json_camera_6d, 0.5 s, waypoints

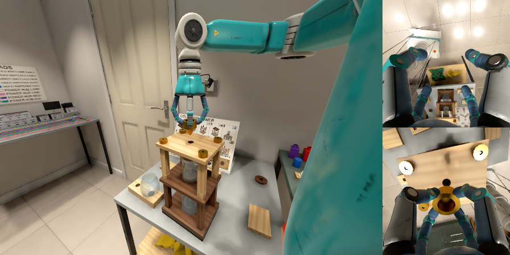R -4 -20 380, 0 94 34, 1 34 -94, 33, tips 0 -22 122, 23 0 122, 0 25 122, -24 0 122. L -383 19 -194, 0 94 35, -98 6 -17, 77, tips 0 45 123, 45 0 123, 0 -46 123, -46 0 123. Base. Head -50 20. Camera 486, 0 -94 -34
{"right": {"position": [-0.004, -0.020, 0.380], "rotation": [1.000, 0.000, 0.010, 0.010, 0.343, -0.939], "gripper": 0.033, "thumb": [0.000, -0.022, 0.122], "index": [0.023, 0.000, 0.122], "middle": [0.000, 0.025, 0.122], "ring": [-0.024, 0.000, 0.122]}, "left": {"position": [-0.383, 0.019, -0.194], "rotation": [0.184, 0.340, -0.922, -0.983, 0.060, -0.174], "gripper": 0.077, "thumb": [0.000, 0.045, 0.123], "index": [0.045, 0.000, 0.123], "middle": [0.000, -0.046, 0.123], "ring": [-0.046, 0.000, 0.123]}, "base": [0.000, 0.000, 0.000], "head": [-0.871, 0.348]}

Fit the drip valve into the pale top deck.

{"right": {"position": [-0.003, -0.008, 0.385], "rotation": [1.000, 0.002, 0.011, 0.010, 0.345, -0.938], "gripper": 0.018, "thumb": [0.000, 0.008, 0.100], "index": [-0.017, 0.002, 0.093], "middle": [0.002, -0.018, 0.087], "ring": [0.018, 0.001, 0.089]}, "left": {"position": [-0.382, 0.019, -0.195], "rotation": [0.184, 0.340, -0.922, -0.983, 0.060, -0.174], "gripper": 0.078, "thumb": [0.000, 0.045, 0.123], "index": [0.045, 0.000, 0.123], "middle": [0.000, -0.046, 0.123], "ring": [-0.046, 0.000, 0.123]}, "base": [0.000, 0.000, 0.000], "head": [-0.870, 0.348]}
